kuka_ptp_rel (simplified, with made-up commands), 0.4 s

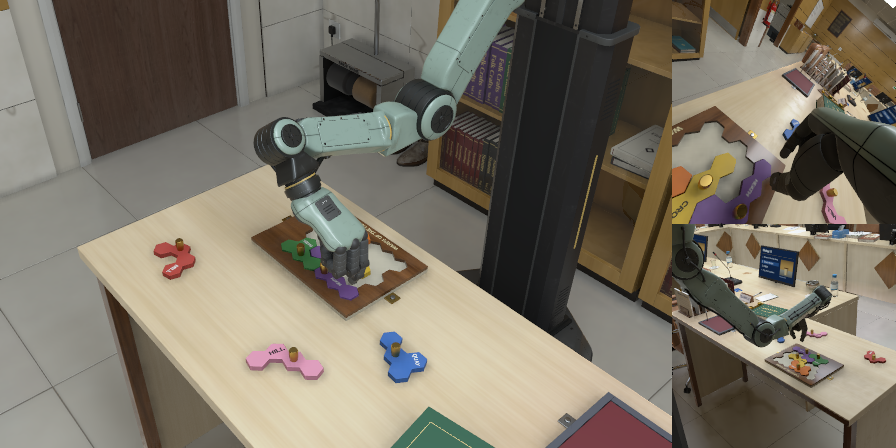R joints 2 31 74 39 -108 -87, 624 106 77, -1 1 -100, -13 99 1, 15, tips 19 33 149, 21 80 150, 8 53 87, -14 48 79. Torso joints 665. Camera 1253 882 940, -49 -62 -60, -78 63 -1

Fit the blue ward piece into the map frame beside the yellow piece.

PTP_REL {A1 -9.78, A2 6.81, A3 -12.08, A4 -1.30, A5 3.63, A6 -4.19}
GRIP(14.0)
SET_middle({middle_x 0.3, middle_y -0.5, middle_z 2.2})
